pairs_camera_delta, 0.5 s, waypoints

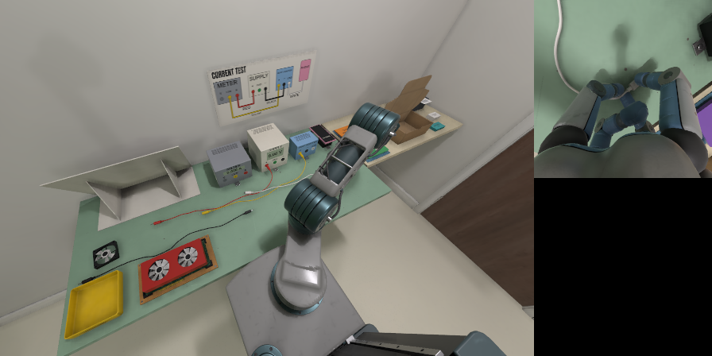R 398 -64 968, -13 44 89, 84 -43 34, 0, tips 0 -11 158, 39 0 157, 0 6 155, 23 0 98. Base. Head -28 51. Camera 737, 0 -62 -78

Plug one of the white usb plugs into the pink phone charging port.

grip=+26 thumb thumb_x=+0 thumb_y=-13 thumb_z=+0 index index_x=+0 index_y=+0 index_z=+0 middle middle_x=+0 middle_y=+16 middle_z=+2 ring ring_x=+0 ring_y=+0 ring_z=+1 | base forward=+0 left=+0 turn_left=+0.0 | head pan=+0.1 tilt=+0.0
